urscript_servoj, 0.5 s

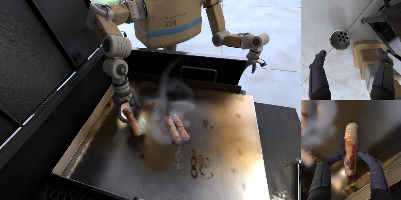R joints 118 47 -135 62 -63 24 -164, 498 -517 247, 21 0 -98, 2 -100 0, 19, tips 0 -18 146, 0 17 147. L joints 31 1 -2 86 4 -116 87, 452 279 112, 0 0 -100, 0 -100 0, 126, tips 0 75 146, 0 -74 147. Torso joints 457. Camera 944 -624 806, -64 29 -71, 47 88 -6
servoj([2.0551, 0.8284, -2.3510, 1.0885, -1.0934, 0.4151, -2.8638]) # right
rq_move(216) # right
set_thumb([0.000, -0.018, 0.146]) # right
set_index([0.000, 0.017, 0.147]) # right
servoj([0.5436, 0.0173, -0.0371, 1.5082, 0.0769, -2.0175, 1.5256]) # left
rq_move(0) # left
set_thumb([0.000, 0.075, 0.146]) # left
set_index([0.000, -0.074, 0.147]) # left
set_torso([0.457])

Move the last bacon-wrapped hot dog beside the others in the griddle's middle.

servoj([2.0191, 0.8104, -2.2993, 1.0475, -1.0737, 0.4584, -2.7909]) # right
rq_move(242) # right
set_thumb([0.000, -0.017, 0.146]) # right
set_index([0.000, 0.015, 0.146]) # right
